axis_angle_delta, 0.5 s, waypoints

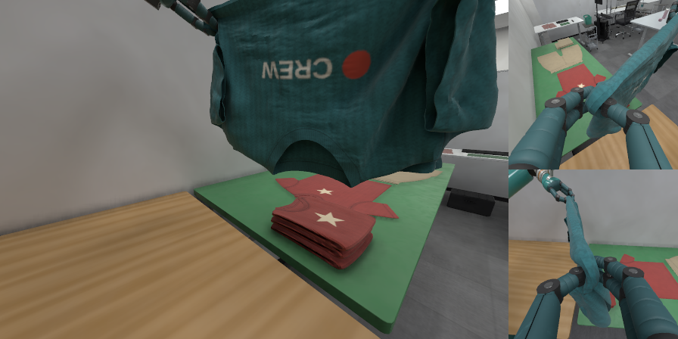R 477 -233 500, 61 69 -40, 77 -64 6, 0, tips 0 -9 146, 12 5 147, -12 4 148. L 657 141 500, 30 -81 -50, -95 -27 -13, 0, tips 0 8 145, 12 -5 148, -12 -5 147. Base. Head 5 15. Camera 201 8 294, 96 8 -26, 9 -100 0

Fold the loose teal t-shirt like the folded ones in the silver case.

right position: -0.5 6.0 -1.0; rotation: -0.96 0.19 -0.18 6.8; thumb: 0.0 3.2 -2.1; index: 0.0 -2.4 -1.5; middle: 0.0 -2.6 -1.6
left position: 2.6 4.7 -0.5; rotation: 0.68 -0.51 0.52 10.9; thumb: 0.0 -3.0 -1.9; index: 0.0 2.7 -1.6; middle: 0.0 2.5 -1.4
base: 0.0 0.0 0.0
head: -0.2 -0.1
